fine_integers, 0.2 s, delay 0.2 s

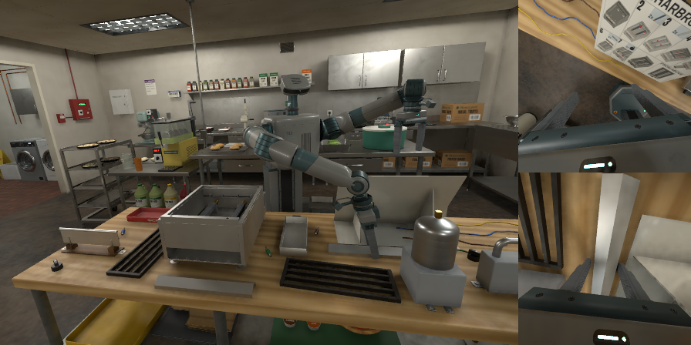R 745 -17 20, 12 22 -97, -88 48 0, 66. L 546 320 310, 0 0 -100, 10 -99 0, 128. Base. Camera 1389 -623 553, -92 28 -27, 31 95 -6
74540,-1708,1952,-14873,25138,1846,6580,54649,31957,31017,-31347,-1599,48,12800,0,0,0

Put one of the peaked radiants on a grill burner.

74541,-1681,1823,-14869,25129,1840,2580,54656,31949,31017,-31348,-1600,52,12800,-3,2,3
